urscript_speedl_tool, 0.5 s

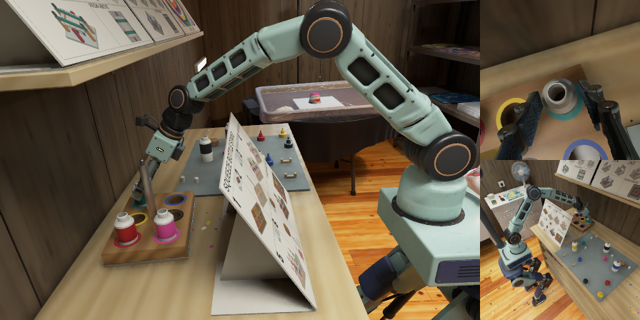R -297 403 777, -56 83 3, 4 0 100, 53. Base. Camera 1342, -3 40 92, 100 7 0

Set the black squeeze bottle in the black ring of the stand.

speedl(in_tool([0.018, 0.051, -0.102, -0.03, -0.03, 0.07]), a=5)
rq_move(144)
set_base([0.000, 0.000, 0.000])
